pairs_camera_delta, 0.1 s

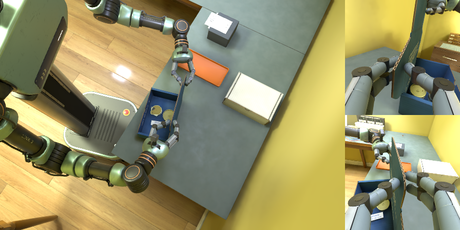R -6 34 953, 46 -69 56, 89 36 -28, 8, tips 0 -13 145, 12 12 147, -12 13 147. L 48 -139 1109, 5 98 -19, -100 4 -6, 5, tips 0 11 146, 12 -11 147, -12 -11 147. Base. Camera 1198, -1 -28 -96

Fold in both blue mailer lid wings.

R: position x=-13 y=-2 z=+4 rotation rx=-8.7 ry=+14.1 rz=-11.1 grip=-8 thumb thumb_x=+0 thumb_y=+5 thumb_z=+0 index index_x=+0 index_y=-6 index_z=+0 middle middle_x=+0 middle_y=-6 middle_z=+0 | L: position x=-1 y=+0 z=+0 rotation rx=-0.3 ry=-3.5 rz=+0.8 grip=-4 thumb thumb_x=+0 thumb_y=-4 thumb_z=-1 index index_x=+0 index_y=+4 index_z=-1 middle middle_x=+0 middle_y=+2 middle_z=-1 | base forward=+0 left=+0 turn_left=+0.0
